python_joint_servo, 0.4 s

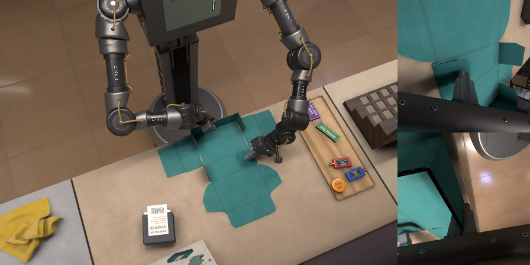R joints 55 22 -93 102 -52 -28 63, 388 -18 888, 2 43 -90, -100 1 -2, 3. L joints 59 17 -90 51 -43 21 -80, 581 65 877, -1 -69 -73, -35 -68 65, 0. Torso joints 909. Base. Camera 933 -322 2251, -36 16 -92, 39 92 1
right.servo_j([0.952, 0.384, -1.624, 1.784, -0.899, -0.492, 1.102])
right.gripper.move(0.003)
left.servo_j([1.033, 0.301, -1.562, 0.890, -0.751, 0.375, -1.397])
left.gripper.move(0.000)
torso.move(0.909)
base.move(0.000, 0.000, 0.000)

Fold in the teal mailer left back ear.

right.servo_j([0.955, 0.381, -1.625, 1.778, -0.905, -0.482, 1.101])
right.gripper.move(0.000)
left.servo_j([1.082, 0.457, -1.518, 1.087, -0.821, 0.330, -1.342])
left.gripper.move(0.014)
